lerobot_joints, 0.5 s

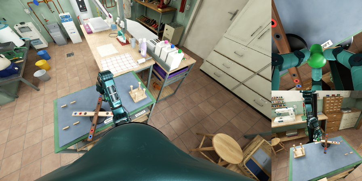R joints -21 29 108 21 -107 164, 467 193 193, -14 -3 -99, -62 -77 11, 27, tips 0 -21 152, 18 11 152, -19 11 152. Torso joints 758. Base. Camera 102 -3 793, 57 -3 -82, -5 -100 0
{"j1.pos": -21.1, "j2.pos": 29.2, "j3.pos": 107.8, "j4.pos": 20.7, "j5.pos": -107.4, "j6.pos": 163.6, "grip.pos": 18, "thumb_x.pos": 0.0, "thumb_y.pos": -21.1, "thumb_z.pos": 151.9, "index_x.pos": 18.4, "index_y.pos": 10.6, "index_z.pos": 151.6, "middle_x.pos": -19.4, "middle_y.pos": 11.2, "middle_z.pos": 151.8, "t1.pos": 758.4, "forward.pos": 0.0, "left.pos": 0.0, "turn_left.pos": 0.0}

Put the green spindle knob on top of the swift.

{"j1.pos": -37.5, "j2.pos": 25.9, "j3.pos": 110.0, "j4.pos": 21.0, "j5.pos": -106.2, "j6.pos": 162.9, "grip.pos": 8, "thumb_x.pos": 0.0, "thumb_y.pos": -7.4, "thumb_z.pos": 145.9, "index_x.pos": 2.4, "index_y.pos": 2.6, "index_z.pos": 143.6, "middle_x.pos": -3.4, "middle_y.pos": -0.8, "middle_z.pos": 142.6, "t1.pos": 758.5, "forward.pos": 0.1, "left.pos": 0.0, "turn_left.pos": 0.0}
